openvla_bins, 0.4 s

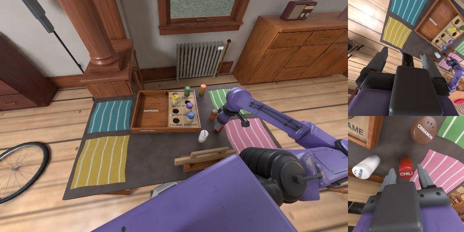R 261 47 642, 0 57 82, 77 -52 36, 60. L -341 -193 255, 0 57 82, 91 -35 24, 94. Base. Head -25 55. Camera 640, 0 -57 -82

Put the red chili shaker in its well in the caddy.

128 136 140 128 128 128 163 128 128 128 128 128 128 255 128 128 128 128 128
